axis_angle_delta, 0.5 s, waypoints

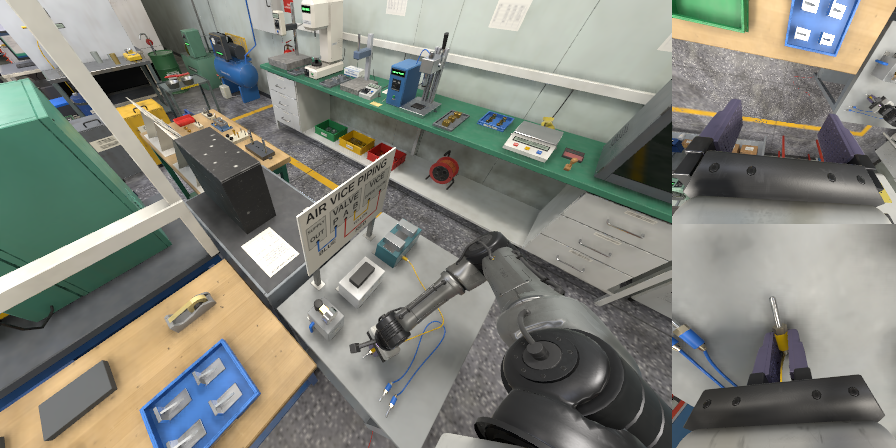R 226 -269 870, 5 15 -99, 94 -34 0, 14. L 403 331 1397, 0 0 -100, 0 -100 0, 94. Base. Camera 213 -56 1717, 44 -47 -77, -73 -69 0

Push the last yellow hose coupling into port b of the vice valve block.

right position: 0.3 -0.9 4.0; gripper: 0.0
left position: 0.0 -0.1 0.0
base: 0.0 0.0 0.0
